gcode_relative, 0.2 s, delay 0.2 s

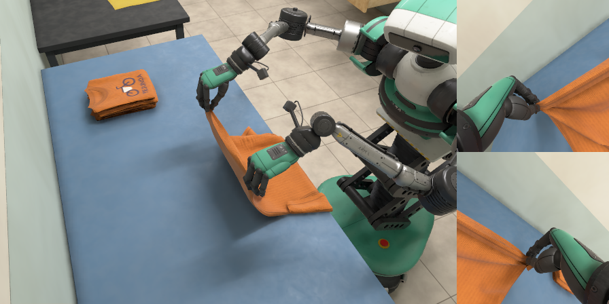R 717 -203 998, 27 -2 -96, 96 -5 27, 0, tips 16 38 125, 21 51 126, 8 52 126, -12 47 122, -28 49 110. L 731 114 1000, 28 -1 -96, -96 4 -28, 0, tips 16 -39 125, 22 -53 126, 7 -50 125, -12 -47 122, -28 -49 109. Base. Camera 1036 627 1753, -29 -62 -73, -91 42 0

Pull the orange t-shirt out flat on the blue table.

T1 G91 G1 X13.1 Y-0.5 Z-16.4 A0.0 B2.2 C0.1 S0.0
T2 G91 G1 X14.0 Y-0.1 Z-16.9 A0.0 B1.9 C-0.1 S0.0
